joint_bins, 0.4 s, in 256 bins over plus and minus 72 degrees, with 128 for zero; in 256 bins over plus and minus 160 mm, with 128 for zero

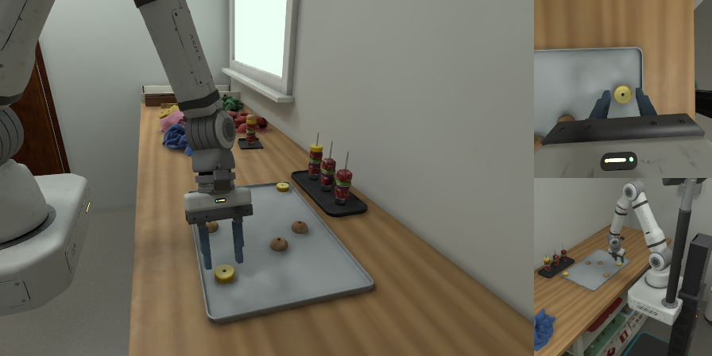R joints 8 27 135 -58 26 -45, 421 -135 46, 0 -38 -93, -100 -3 1, 45. Torso joints 543. Base. Camera 334 -575 412, 31 85 -42, 94 -33 4

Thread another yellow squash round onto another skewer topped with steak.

128 134 128 117 125 140 111 128 128 128 128
